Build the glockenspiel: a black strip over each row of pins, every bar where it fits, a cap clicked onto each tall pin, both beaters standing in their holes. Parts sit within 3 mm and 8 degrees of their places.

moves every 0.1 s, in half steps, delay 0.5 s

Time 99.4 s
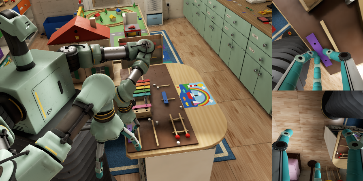C536 R472642364500600500535500594142t500418647i571541647m429541647e430602311 L475710449500600500600500507010t500523646i506495647m494495647e500631511

Lt500490496i487509491m513509491
Lt500489496i486510491m513509491
L499498502i485510490m514510490
L499478502t500487495i484511489m515511489
L500454507i483511488m516511488
L507422525500506500500t500485493i483511487m517511487e493438533
L511402545500514500500t500484492i482511486m518511486
L516406565501538498500t500483492i481512485m519512486
L520424578501560498500t500482492i480512485m520512485
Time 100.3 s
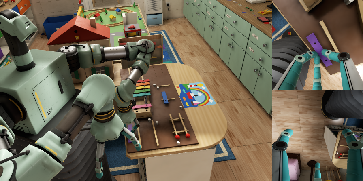C536 R472642364500600500535500594142t500418647i571541647m429541647e430602311 L475710449500600500600500507008t500521646i506495647m494495646e500631511

L522448586501578498500t500481491i479513484m521513484
L524464590500586500500i478513482m522513483
L525478593498590499500t500480490i477514482m523514482
L526486596498592499500t500479489i476514480m523514481e419482605
